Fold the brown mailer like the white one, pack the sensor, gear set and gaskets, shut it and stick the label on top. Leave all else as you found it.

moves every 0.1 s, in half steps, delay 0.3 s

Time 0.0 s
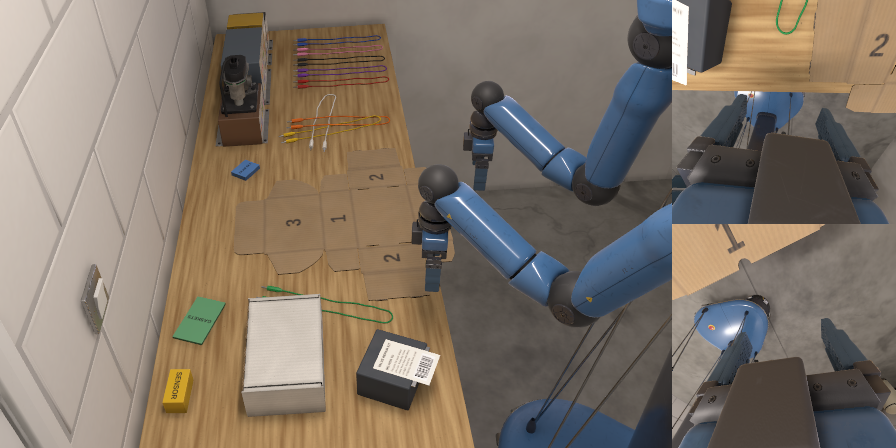C542 R580778603500600500513500599094e630739544 L540764506500600500513500599094e596730455

hold
B500498500
B501494501
B502487503
B502480505
B503474506
B504469507
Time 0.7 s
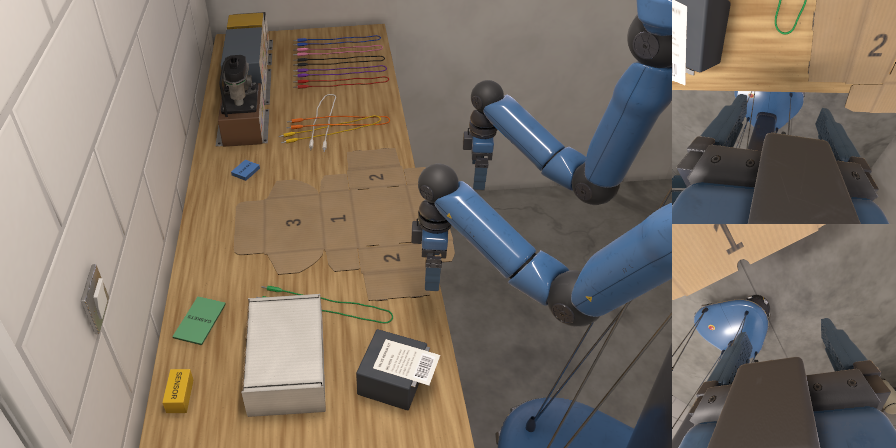C542 R580778604500600500512500599094e630739545 L540764507500600500513500599094e596730456

B505464508
B505459510
B506455511
B507451511
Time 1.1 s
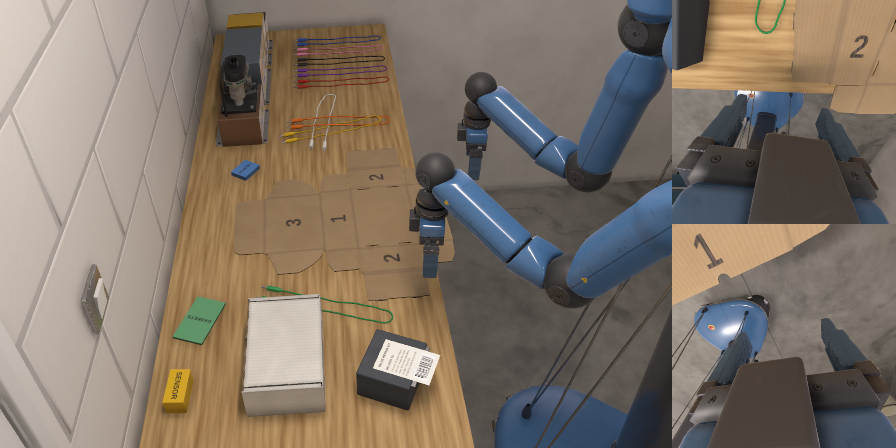C542 R577778615500600500510500599094e629739556 L539764518500600500511500599094e596730466

B507448512
B507446513
B508444513
B508442513
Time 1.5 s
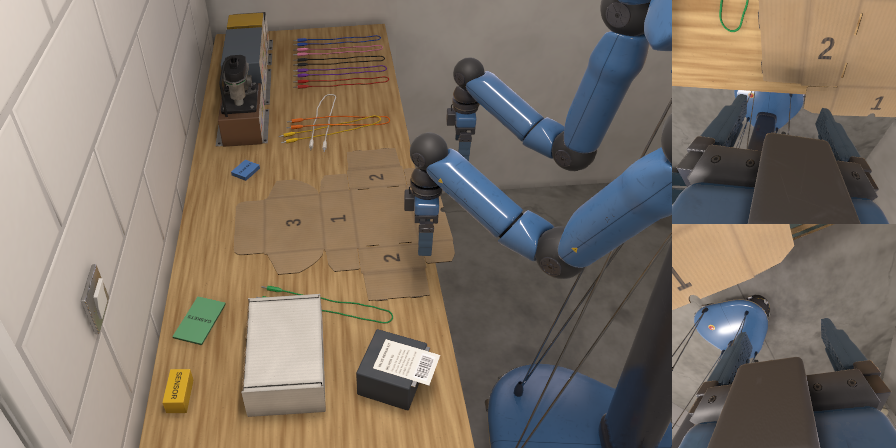C542 R572778634500600500507500600094e626739575 L538764535500600500507500600094e596730484

B508441514
B508442514
B508443513
B507444513
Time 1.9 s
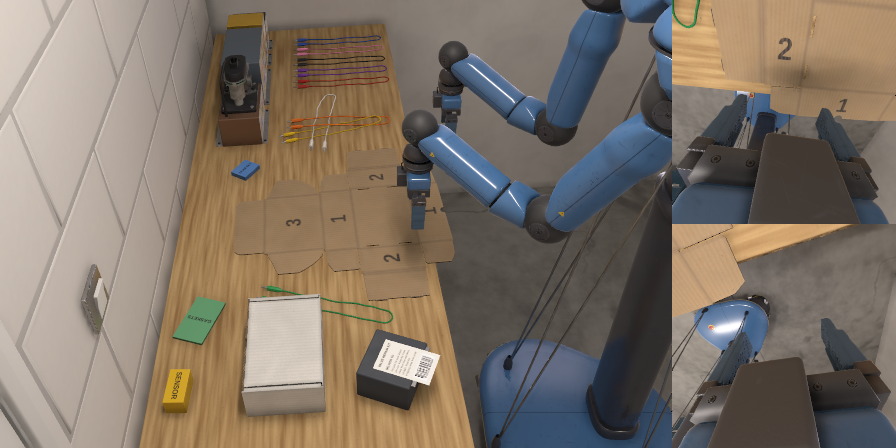C542 R566778656500600500503500600094e622739599 L535764556500600500503500600094e596730507

B507446513
B507449512
B506452511
B505456510
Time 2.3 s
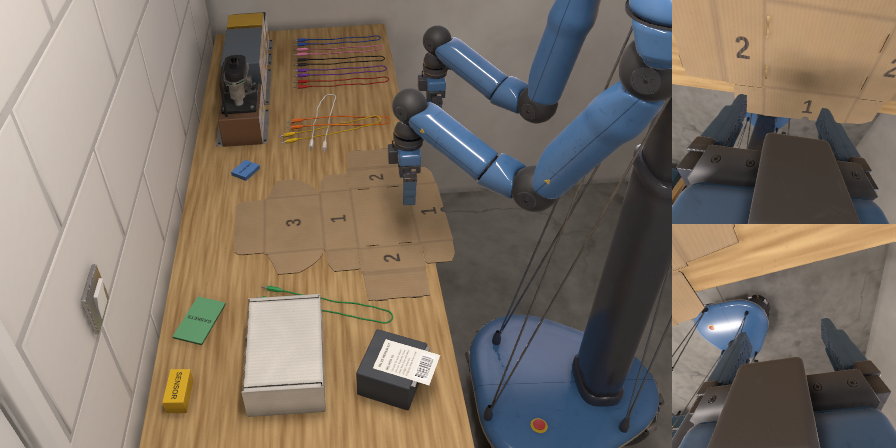C542 R558778679500600500498500600094e617739624 L532764577500600500499500600094e594730531

B505461509
B505466508
B504472506
B503478505
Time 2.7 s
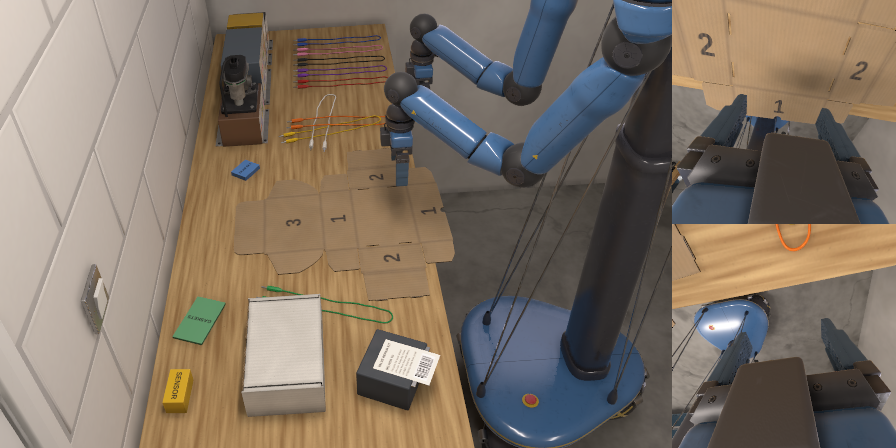C542 R551778697500600500495500600094e611739645 L528764595500600500495500600094e592730551

B502484504
B501489503
hold
hold
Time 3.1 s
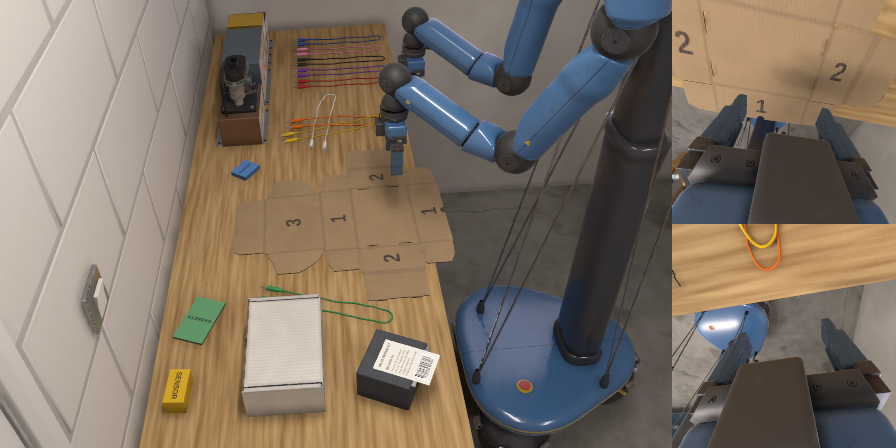C542 R546778707500600500493500600094e608739657 L526764604500600500494500600094e590730563

hold
hold
L500500500
hold
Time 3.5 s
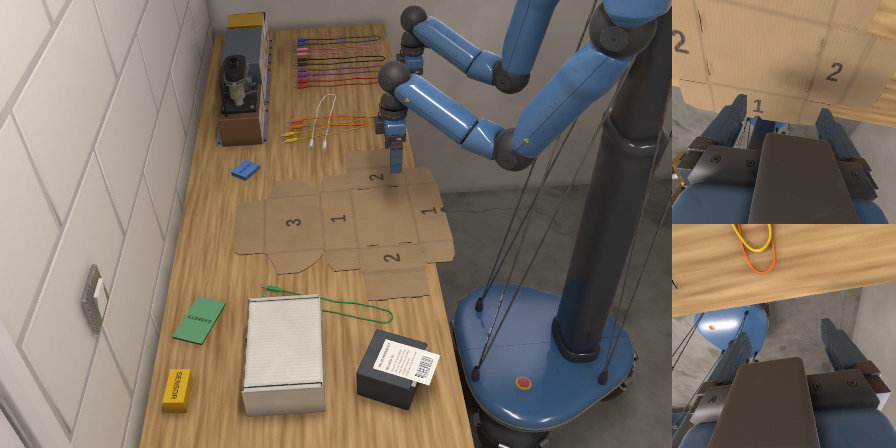C542 R546778708500600500493500600094e607739660 L526764605500600500493500600094e590730565

hold
hold
hold
R501498498
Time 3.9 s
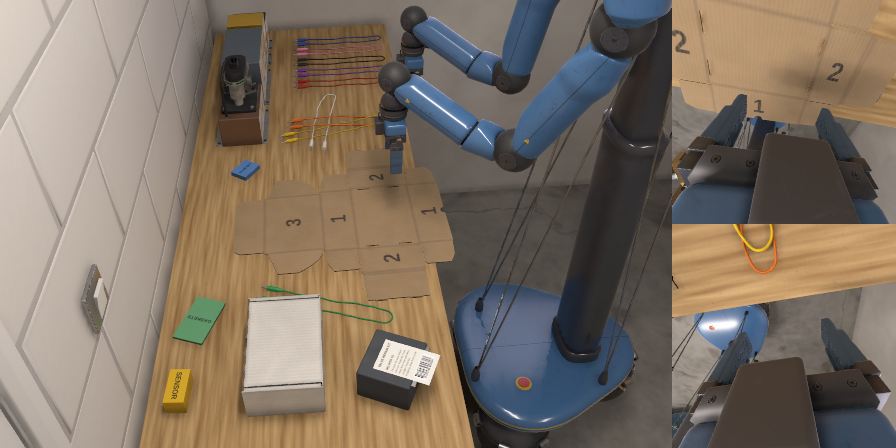C542 R546778708500600500493500600094e607739660 L525764605500600500493500600094e590730565

hold
R500500500
hold
hold
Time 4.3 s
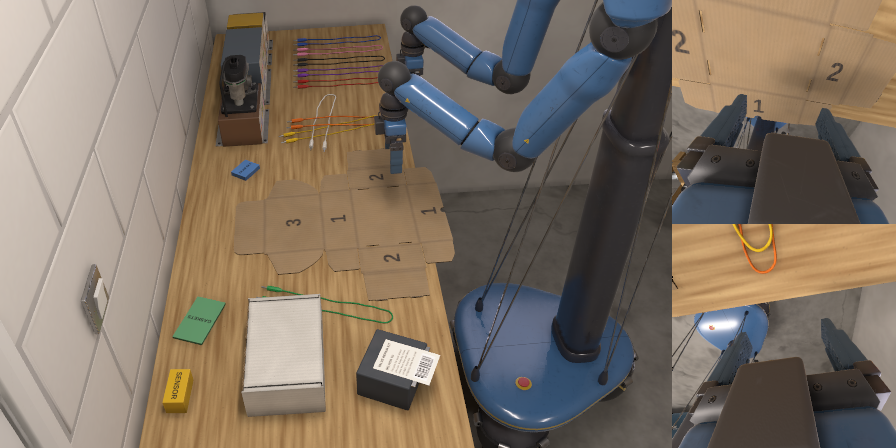C542 R546778708500600500493500600094e607739660 L526764605500600500493500600094e590730565

hold
R467506460500500500460 L484514460500500500460
R434512423500500500460 L466530423500500500460
R421514408500500500460 L458536409500500500460
R420514407 L455534410
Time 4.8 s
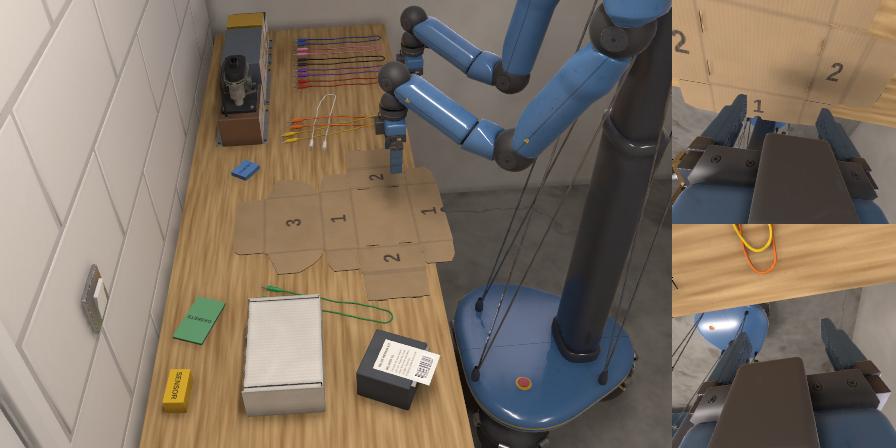C542 R546778708500600500493500600094e607739660 L526764605500600500493500600094e590730565

R421516408500500500460 L457534411500500500460
R424516412499500502460 L460534413500500500460
R425514410499500502460 L462532414499500502460
R423514409499500502460 L461532415499500502460
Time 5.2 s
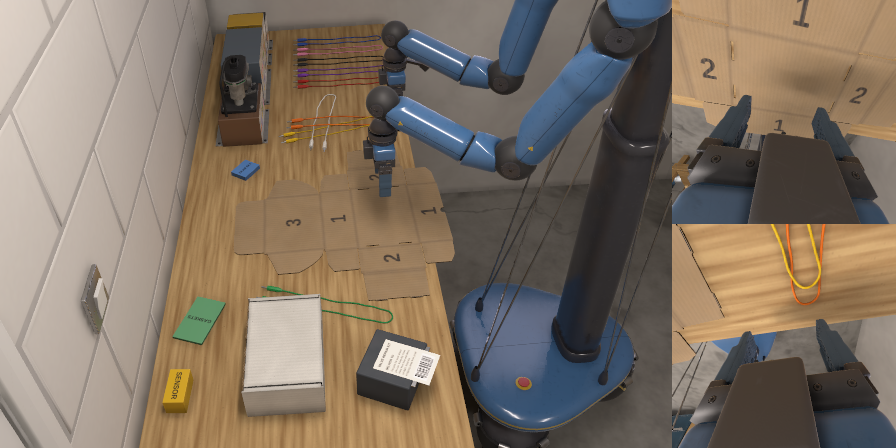C542 R530781689501600500493500600074e602738658 L517771587500600500493500600076e589731558

R423514409499500502469 L459532412499500502468
R423514409 L459534412
R421514408 L459536414
R422516411 L460536417
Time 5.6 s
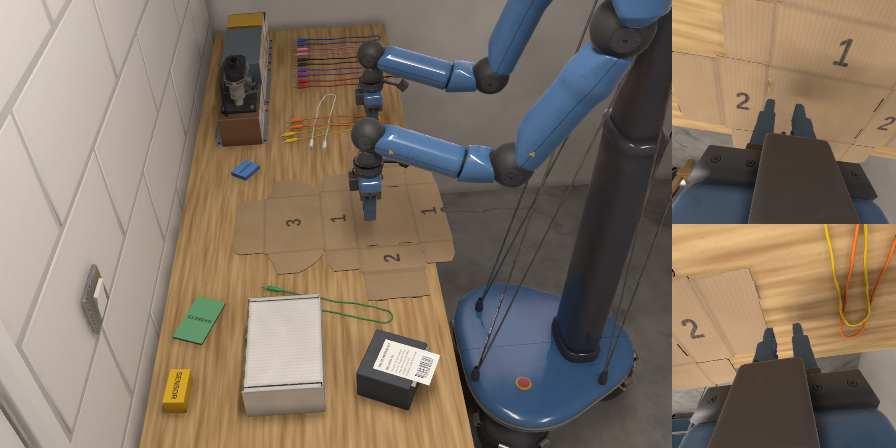C542 R513785669500600501493499600017e591736656 L508779567500600501493499600018e585731552

R429526420 L463542423
R441534431 L471546435
R467522460 L484528463
R490506490 L497506489
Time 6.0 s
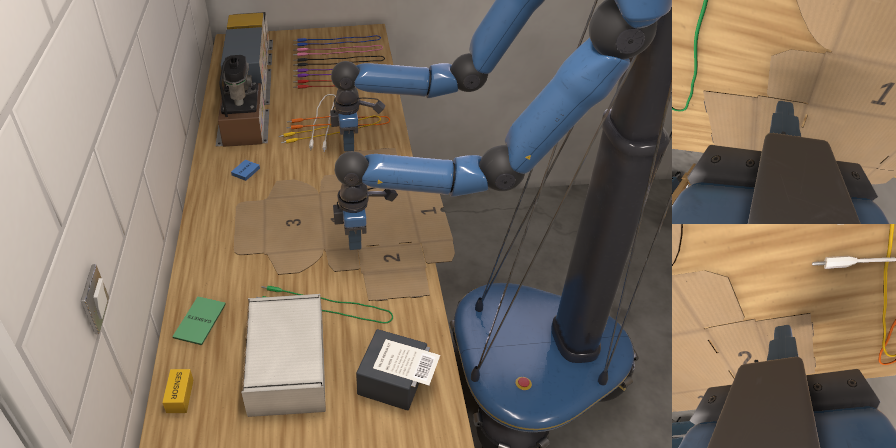C542 R495788649500600501493499600000e575730651 L498787548500600501493499600000e579727545

hold
L502496504498498499500
L501498503
L500500500500500500500
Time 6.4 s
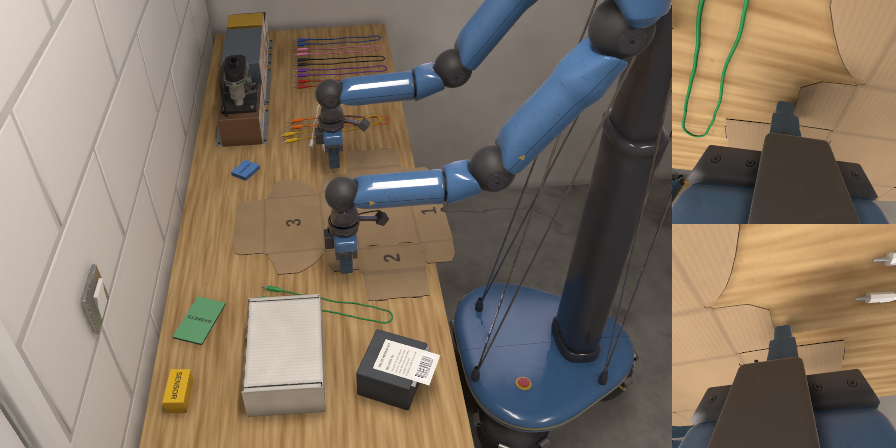C542 R487793640500600501493499600000e566724647 L494794538500600500493500600000e574724542

hold
hold
hold
R497518501 L497518501
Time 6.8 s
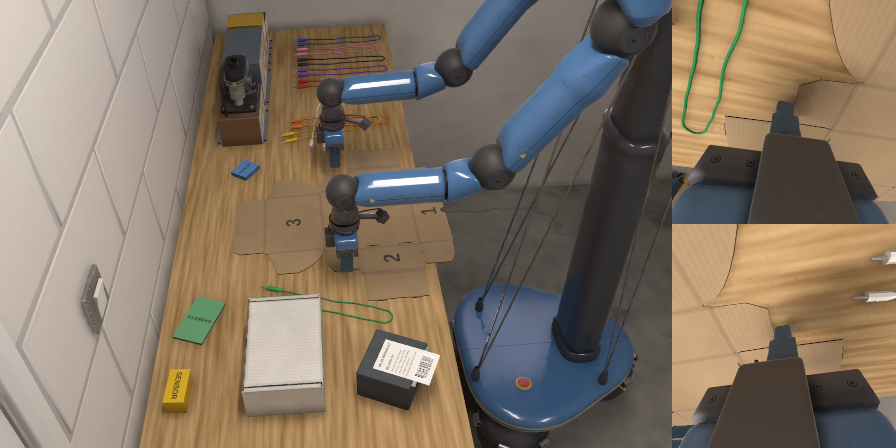C542 R487793640500600500493500600000e566724647 L495793539500600500493500600000e574724542

R494536499 L493534500
R494532499 L493532500
R497520498 L497522501
R497514501 L498516499
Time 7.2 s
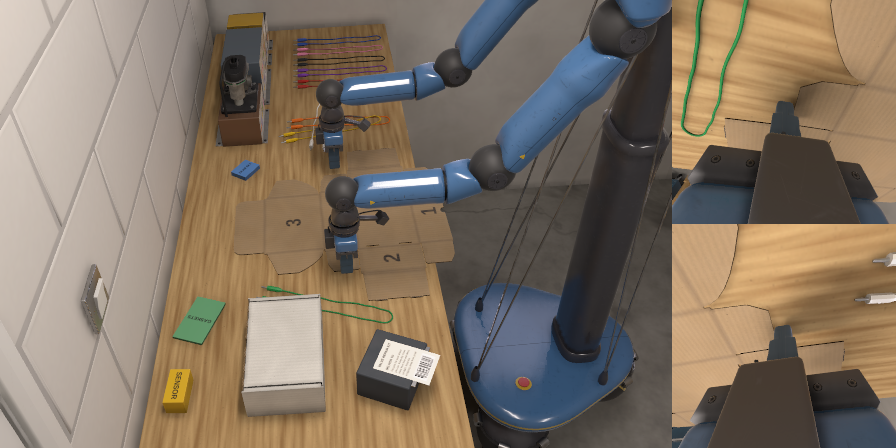C542 R487795640500600500493500600000e566724647 L494795539500600500493500600000e573724542

hold
R498514499499500497500
hold
hold
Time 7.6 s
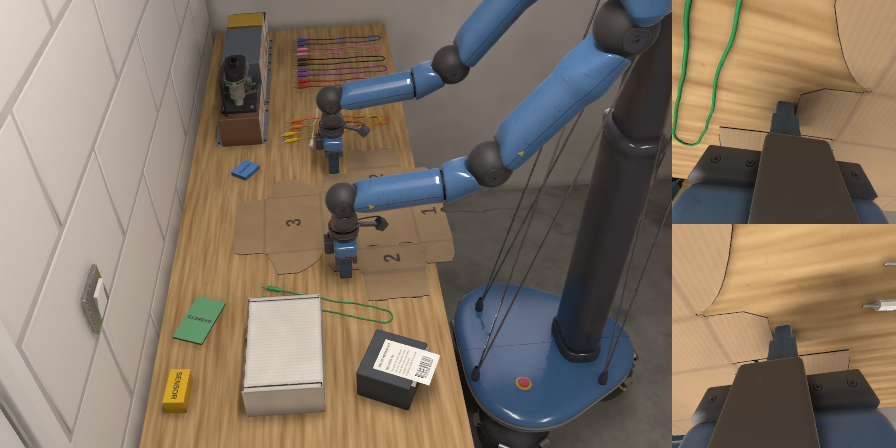C542 R487798640499600500493500600000e563722647 L494798539499600500493500600000e571722542

R502508492 L499508509
R504502486 L503502515
R505500484 L501500519
R504500486497500501500 L501500514502502501500
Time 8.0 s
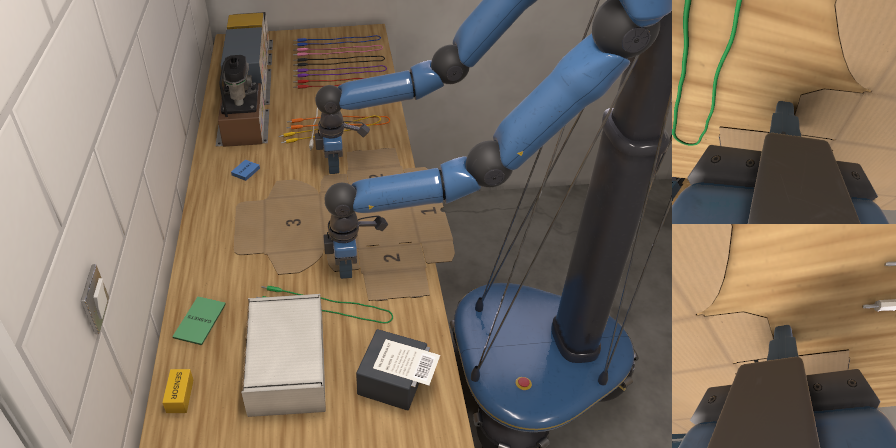C542 R487798640500600500493500600000e563722647 L494798539500600500493500600000e571722542

R503500490488500500500 L500498512511502502500
R503498490478500499500 L500498512522500501500
R502496489469500498500 L500496512531500502500
R500492488464498498500 L500492512537500503500
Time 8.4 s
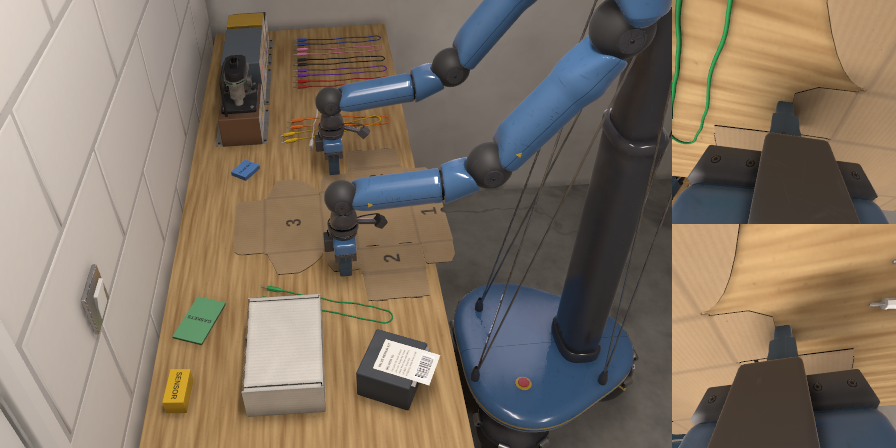C542 R487798638500600500493500600000e565723646 L494798541500600499493501600000e572723543

R501486487463498497500 L500486512539500504500
R502482485460500498500 L499482513537502503500
R503480483460500498500 L499480518538502501500
R504478481463500497500 L500478521540500502500
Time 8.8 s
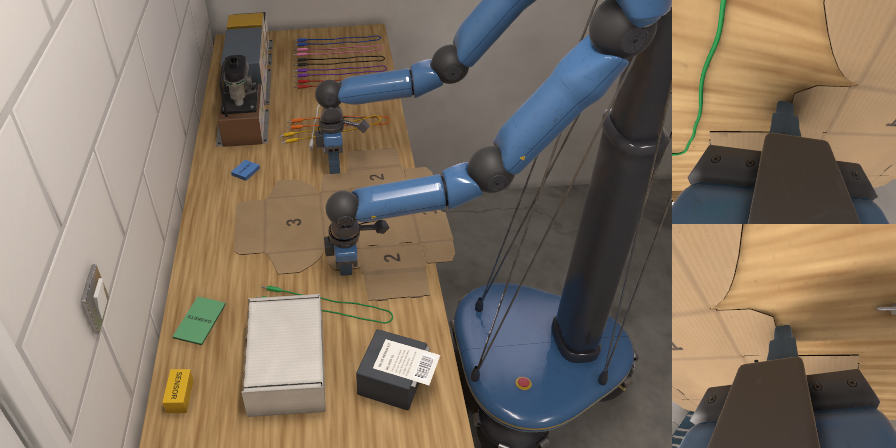C542 R487798638501598481493519598000e564723651 L494797541499598519493481598000e572723538

R504476477463498497500 L499476522537500503500
R503476474467498497500 L499476525533502503500
R503480471480500498500 L499480530522502501500
R504484470 L499482530507500500500
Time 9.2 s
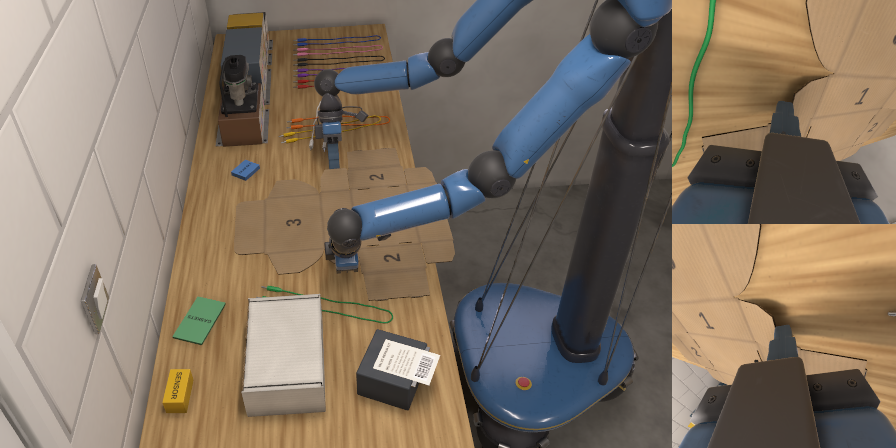C542 R487793637503589455494545589000e563721656 L493793542497589545494455589000e571722532

R505486464504500500500 L498486536494500499500
R505492459513498501500 L499492541485500498500
R505498455522498501500 L498498547478500499500
R506508450530500501500 L497506549471502497500
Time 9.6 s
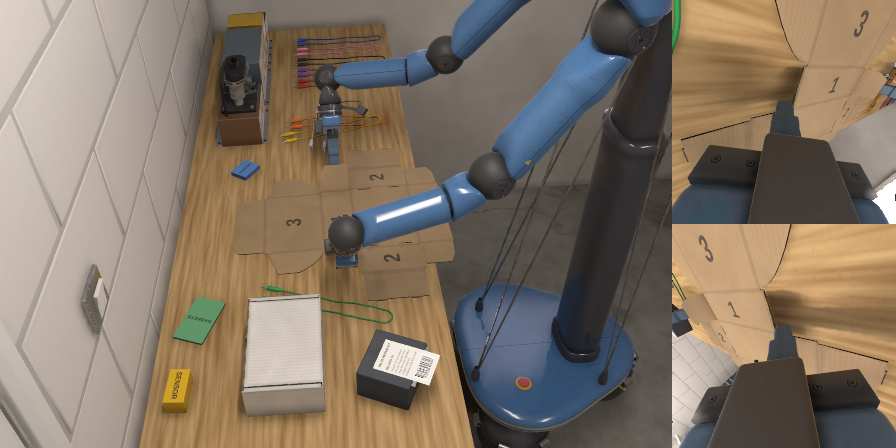C542 R487787632504581442495558581000e562721658 L493787547496581558494442581000e571721531

R503514451528500500500 L497514549472502496500
R499504458522500501500 L494504543478500499500
R503504463513500501500 L499506538487500499500
R506508462 L500508537
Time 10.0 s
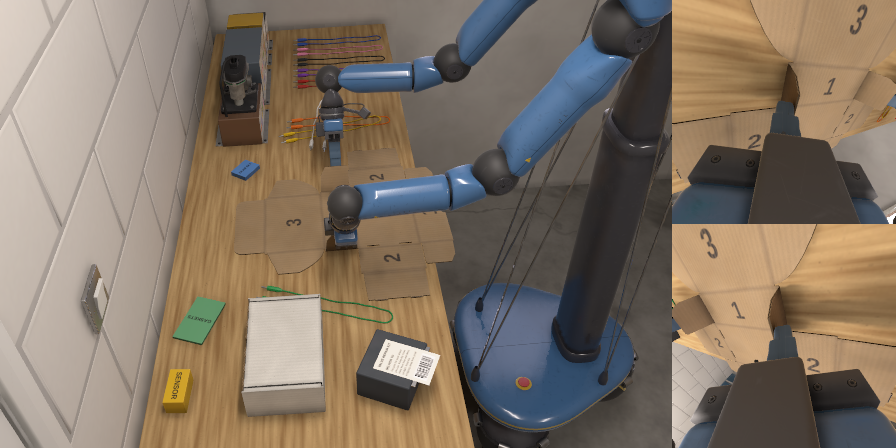C542 R489785624503590456494544590000e566724651 L493784555497590544494456590000e574724538

R505516464502500501500 L500514537497500501500
R504522465503498502500 L498520536496500500500
R503526471506500501500 L497528529496500500500
R502528473506500501500 L498528524495500501500
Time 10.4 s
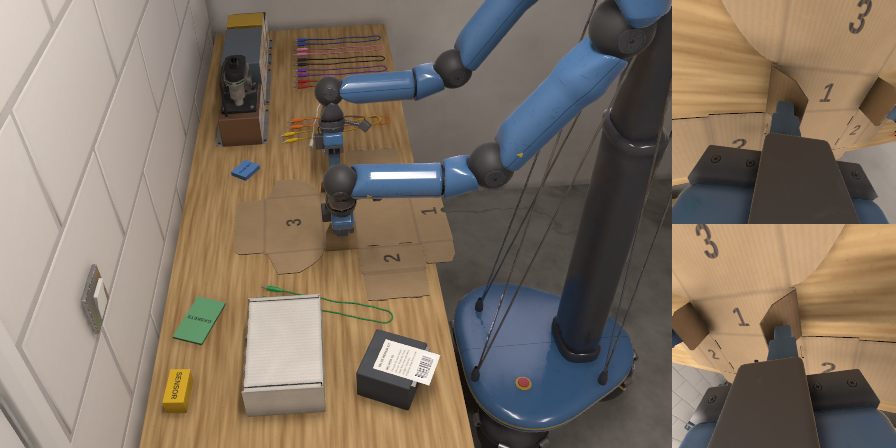C542 R489786615503594466494534594000e566724645 L492786564498594534493466594000e573724544

R502526473504500500500 L498526527494500499500
R502522473504500500500 L498522527496500500500
R501516482 L499516518497500501500
R502506497502500501500 L501508503
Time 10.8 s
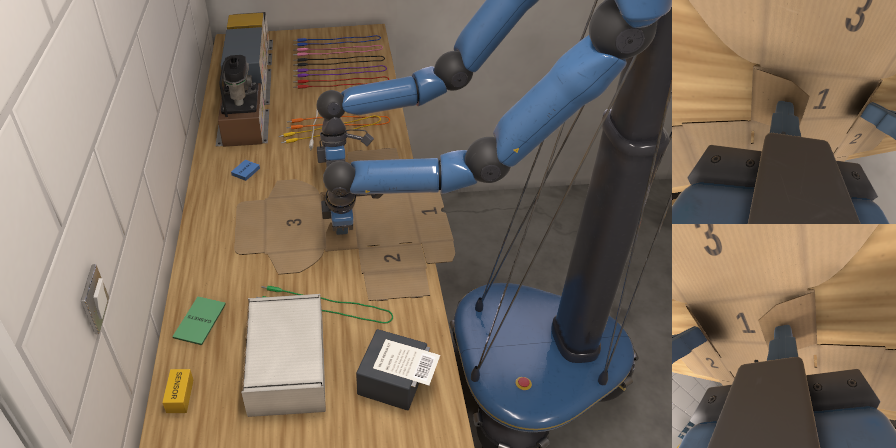C542 R489792608502595470493530595000e565723641 L492792571498595530493470595000e572723548

R501488519504500500500 L501488482496500500500
R498472540507500500500 L504472461494500499500
R496462551 L504462449496500500500
R497462554 L504460445
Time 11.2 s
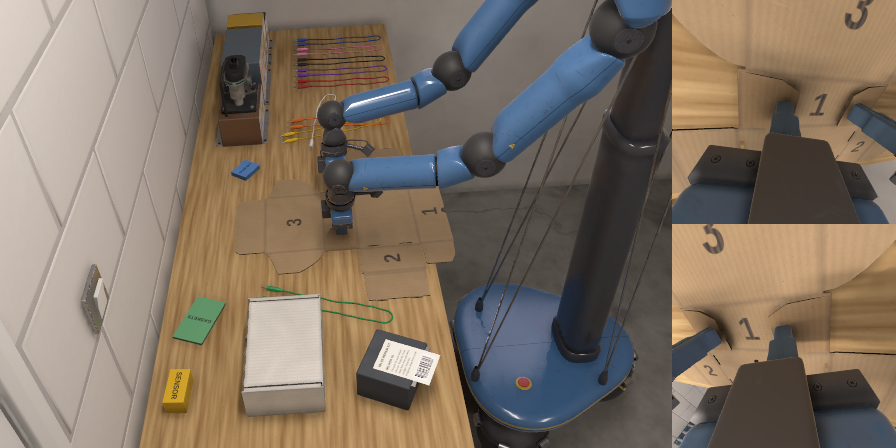C542 R489795604502596473493527596000e564722639 L491795575498596527493472596000e570722550

R495474564 L506474437
R496490567 L506492434
R498500543 L503500458
L501500487
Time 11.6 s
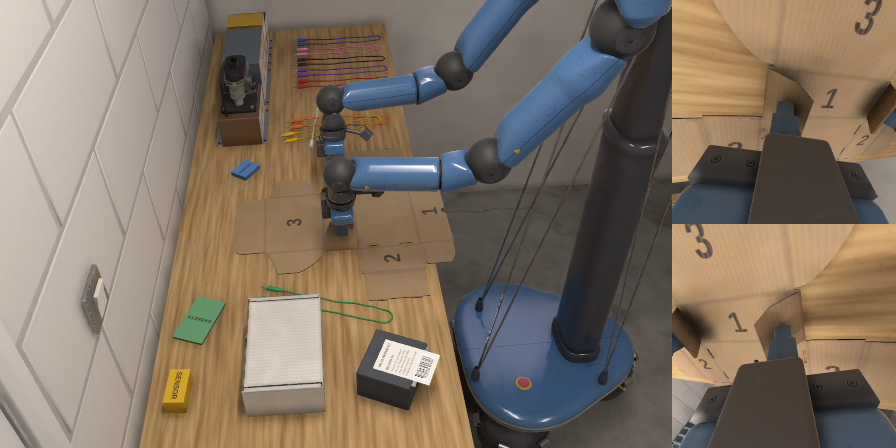C542 R489788615502597476493524597000e566724643 L492788564498597524493476597000e573724547

hold
hold
hold
R500498500
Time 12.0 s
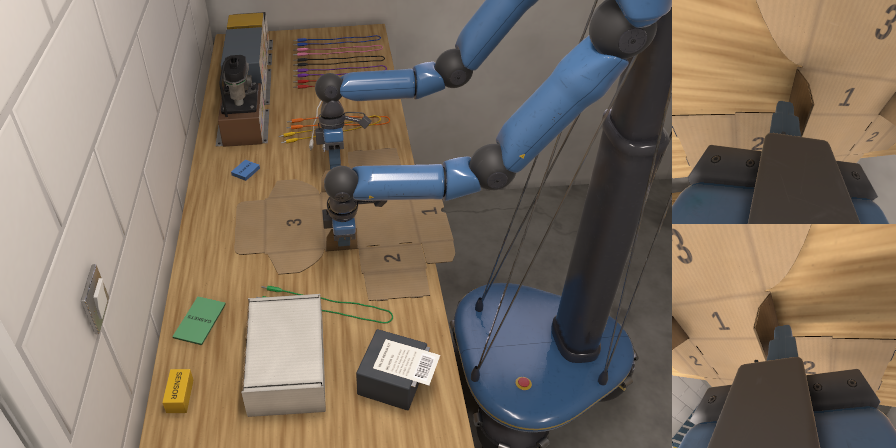C542 R488787624502597475493525597000e567724647 L493787555498597524493476597000e574724543

hold
R500498500
R500498500
hold
hold
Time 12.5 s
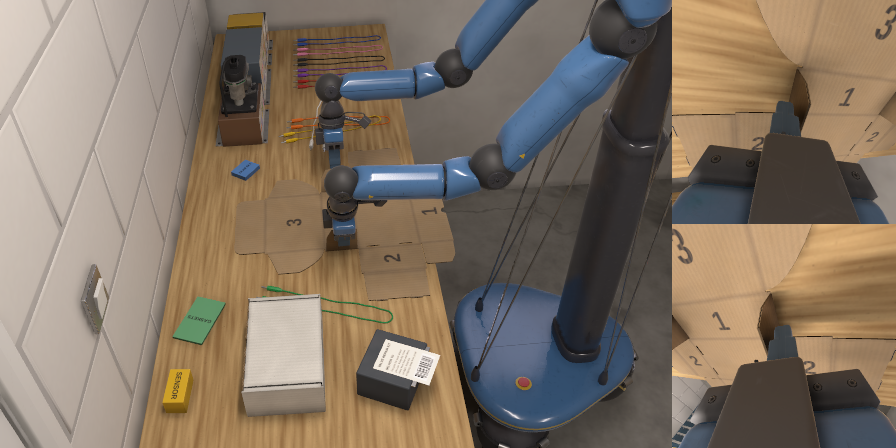C542 R488787624502597476493524597000e566724647 L493787555498597524493476597000e574724543

R529502530504500500500 L531502474496500500500
R561506558511500502500 L567506451489500498500
R588508555513500501500 L596508458487500499500
R606508540513500501500 L611506476487502499500
R614510534513500501500 L617510482487500499500
R613510533513500501500 L616510484487500499500
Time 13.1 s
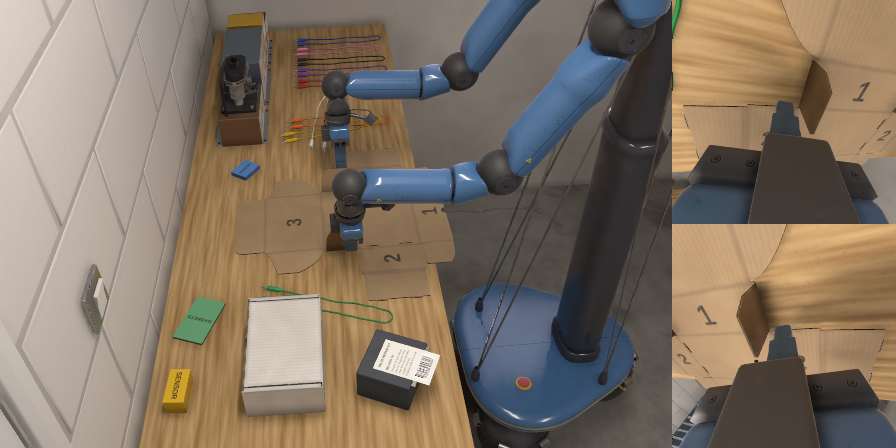C542 R494788630501598479493521598000e574729648 L499788550499598520493479598000e581729542

R608512532513500501500 L613512484488500497500
R605516530514500499500 L608516484488500497500
R593530523513500498500 L595530488488500497500
R574542515512500500500 L575542495488502497500
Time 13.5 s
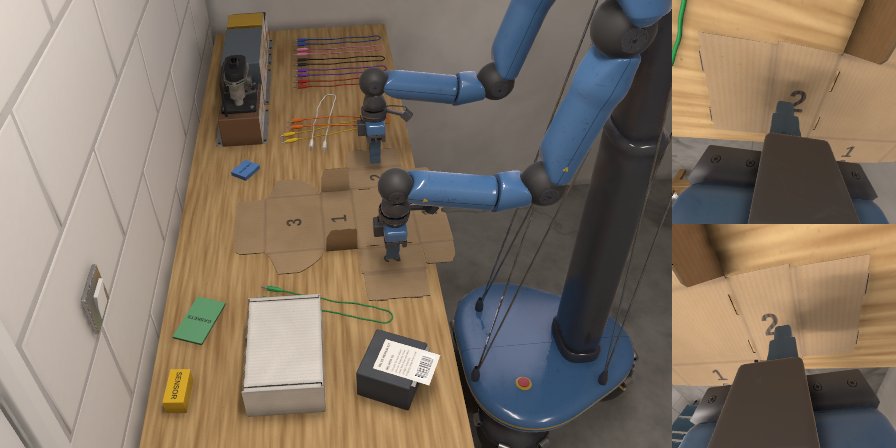C542 R518789639500599489493511599000e598738650 L525789545498599510493490599000e605738543

R542532508 L541530501
L511510502
L498502499
hold
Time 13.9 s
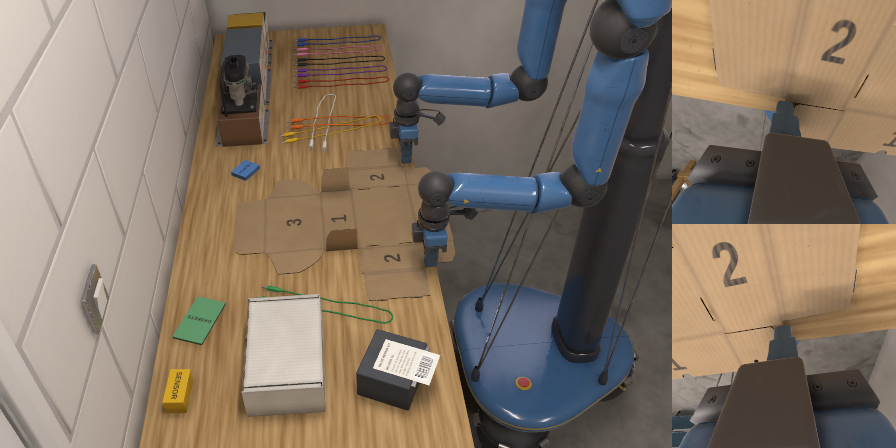C542 R539796644500600499493501600000e618740652 L546796542500600501494499600000e625740544

hold
hold
R503500499
R503500499 L502498501
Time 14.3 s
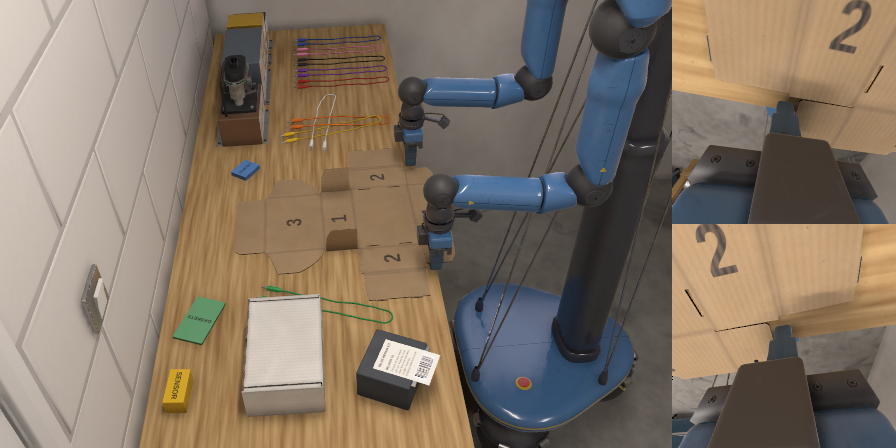C542 R540797644500600500493500600000e620740652 L547797542500600500494500600000e627740544

hold
hold
R499506497 L500508504500498500500
R501510494 L500512507
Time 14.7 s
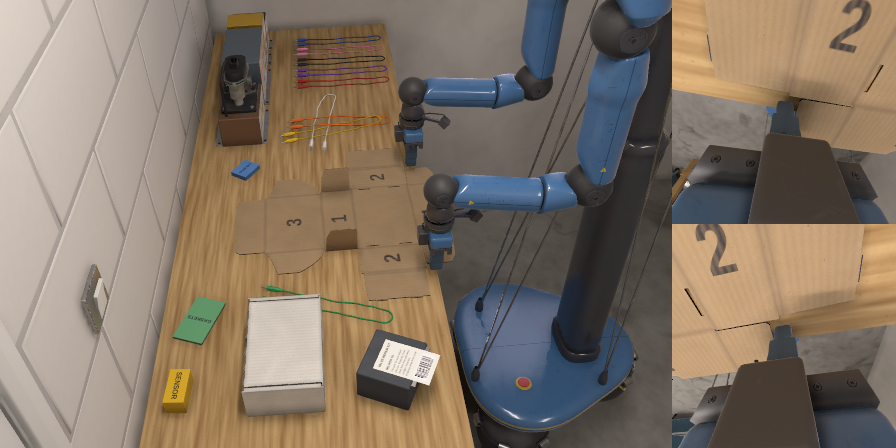C542 R541797644500600500493500600000e620740652 L547797542500600500494500600000e627740544

R501506491 L499506509
R502502489 L499502513
R501502487500502500500 L499502513
R500500488498502499500 L498500511
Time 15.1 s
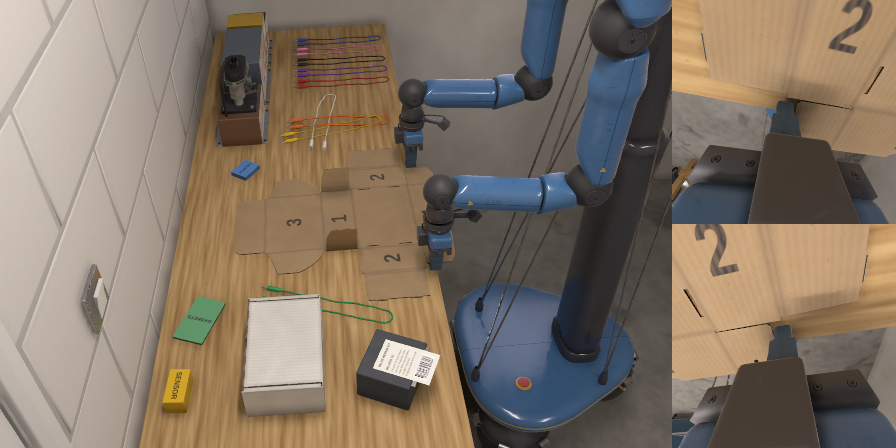C542 R540798643500600500493500600000e620740652 L547798543500600500493500600000e627740544

R500500488488500500500 L498500511511500502500
R500498488478500499500 L498498511522502501500
R502496489469500498500 L499496509531502502500
R500492488463498497500 L498492511537500503500
